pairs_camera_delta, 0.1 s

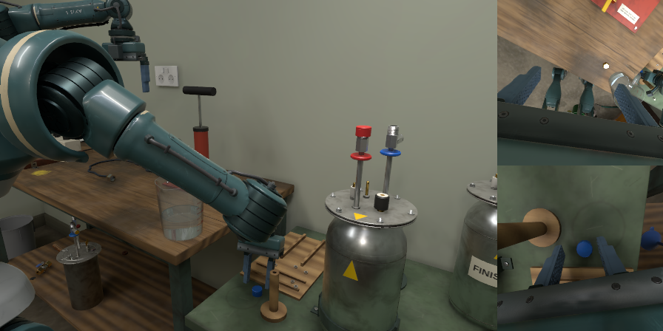R 22 295 836, -10 99 4, -91 -11 39, 49. L -347 -224 937, 0 96 29, 95 9 -31, 110. Base. Camera 1231, 0 -96 -29

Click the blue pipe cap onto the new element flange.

R: position x=+0 y=+2 z=+2 rotation rx=-0.2 ry=+0.0 rz=-0.1
